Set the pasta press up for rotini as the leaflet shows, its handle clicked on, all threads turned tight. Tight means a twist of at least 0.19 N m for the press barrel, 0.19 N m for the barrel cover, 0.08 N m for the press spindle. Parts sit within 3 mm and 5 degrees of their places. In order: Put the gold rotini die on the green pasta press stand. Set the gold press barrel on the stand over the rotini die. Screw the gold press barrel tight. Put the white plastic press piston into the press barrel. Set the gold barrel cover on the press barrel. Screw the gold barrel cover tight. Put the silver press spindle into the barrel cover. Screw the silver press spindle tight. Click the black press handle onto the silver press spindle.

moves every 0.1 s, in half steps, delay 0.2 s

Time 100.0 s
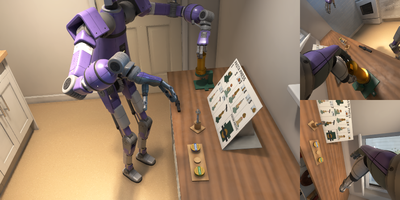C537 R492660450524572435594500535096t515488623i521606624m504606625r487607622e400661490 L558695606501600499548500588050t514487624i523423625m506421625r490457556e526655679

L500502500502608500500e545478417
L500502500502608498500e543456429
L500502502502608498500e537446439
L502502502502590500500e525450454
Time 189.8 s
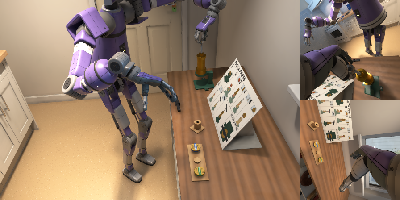C537 R492660450525572435594500535096t515488623i521606624m504606625r487607622e400661491 L559672606501600501564499577031t515476624i524430625m506431625r490459562e531621679

L500500502500402500500
L498500500500402498500
L498500500498406498500
L500498498498408500500
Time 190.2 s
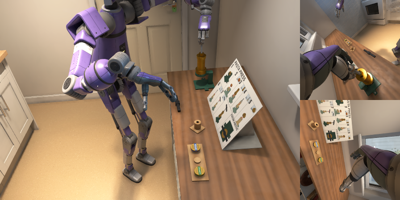C537 R492660450525572435594500535096t515488623i521606624m504606625r487607622e400661491 L559672607500600501504499600031t515476624i524430625m506430625r490459565e521624693

L500498498498408500500
L500500500500410500500r500500501
L500500500500406500500e520488482
L502500500500404500500
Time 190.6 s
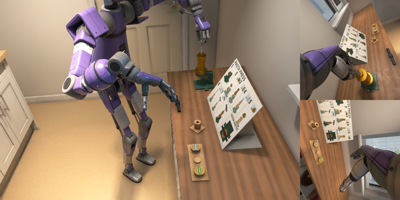C537 R492660450524572435594500535096t515488623i521606624m504606625r487607622e400661491 L558672606500600501438499579031t515476624i524430625m506430625r490459565e519625696

L502498498500400498500
L502500500500402500500e553468427
L502500500500426500500
L502498500502466500500
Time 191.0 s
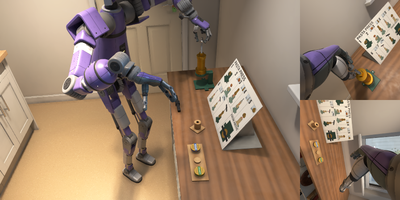C537 R492660450524572435594500535096t515488623i521606624m504606625r487607622e400661490 L558672606499600500400499508031t515476624i524430625m506430625r490459566e528620684

hold
hold
Lt500499500i500501500
L500502500500502500500t500495500i500505500m500504500
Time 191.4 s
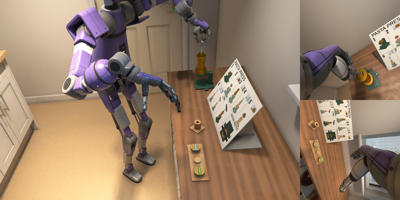C537 R492660450524572435594500535096t515488623i521606624m504606625r487607622e400661491 L559672606500600500400500493031t515476624i524430625m506430625r490459566e530618680

hold
L500500500500502500500t500495500i500505500m500504500
L500500500500504500500t500496500i500505500m500504500
Lt500501500i500501500m500504500
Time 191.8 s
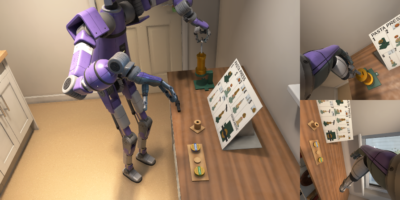C537 R492660450524572435594500535096t515488623i521606624m504606625r487607622e400661491 L559672606500600500400500494023t515472625i524435626m506434625r490459566e530618681

L500500500500510500500t500499499i500502499m501500500
L500500500500542500500t501488497i499506498m500503498r500500498
L498500500500576500500t502477493i498511497m500508497r500500497
L498500502500592500500m499509496
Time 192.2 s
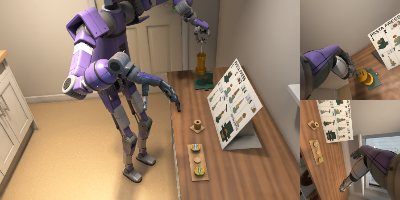C537 R492660449524572435594500535096t515488623i521606624m504606625r487607622e400661491 L559672606500600500400500503021t515472624i524436625m506436625r490459566e528620684

L500500502500596500500t501477492i498513496m499510496r500500497
L500500500500592500500t501475491i498515495m499512495r500500497
L500500500498594500500t502474490m500513495
L502500500498592500500t502474490r500500497
